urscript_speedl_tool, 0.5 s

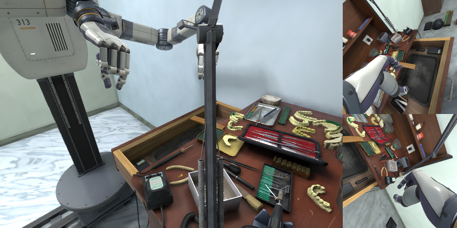R -148 130 400, -12 95 -30, 89 -4 -45, 10, tips 15 29 124, 15 63 125, 6 43 74, -10 40 66, -21 39 60. L 112 191 674, -5 100 1, 2 -1 100, 57, tips 15 -11 124, 24 -84 125, 7 -83 126, -10 -40 66, -21 -39 59. Base. Camera 1134, -2 49 87, 100 4 0

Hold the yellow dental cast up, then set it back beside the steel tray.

speedl(in_tool([0.079, -0.035, 0.022, -0.10, -0.30, -0.41]), a=5) # right
rq_move(255) # right
set_thumb([0.000, 0.006, 0.000]) # right
set_index([0.000, -0.002, 0.000]) # right
set_middle([0.000, 0.000, 0.000]) # right
set_ring([0.000, 0.000, 0.000]) # right
set_little([0.000, 0.000, 0.000]) # right
speedl(in_tool([-0.042, -0.111, 0.110, -0.02, 0.04, 0.69]), a=5) # left
rq_move(96) # left
set_thumb([0.000, 0.000, 0.000]) # left
set_index([0.000, 0.000, 0.000]) # left
set_middle([0.000, 0.000, 0.000]) # left
set_ring([0.000, 0.000, 0.000]) # left
set_little([0.000, 0.000, 0.000]) # left
set_base([0.000, 0.000, 0.000])
